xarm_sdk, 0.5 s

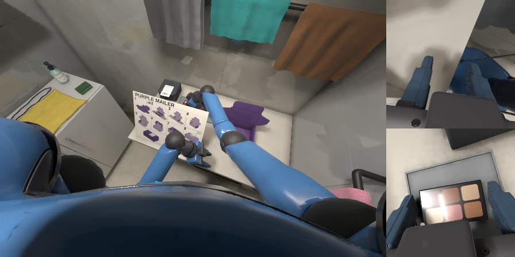R 649 144 28, 18 58 -79, 96 -29 0, 94. L 287 -30 98, 0 -61 -79, -100 -3 1, 46. Base. Camera 94 10 756, 47 7 -88, 15 -99 0
right.set_servo_cartesian([648.6, 144.4, 28.3, 179.7, -37.5, 73.1])
right.set_gripper_position(848)
left.set_servo_cartesian([287.3, -30.1, 98.1, 179.0, -37.5, -87.9])
left.set_gripper_position(414)
base.move(0.0, 0.0, 0.0)

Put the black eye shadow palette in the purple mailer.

right.set_servo_cartesian([648.7, 145.7, 26.7, 180.1, -37.6, 72.9])
right.set_gripper_position(775)
left.set_servo_cartesian([287.7, -29.9, 97.9, 179.0, -37.5, -87.9])
base.move(0.0, 0.1, 0.0)
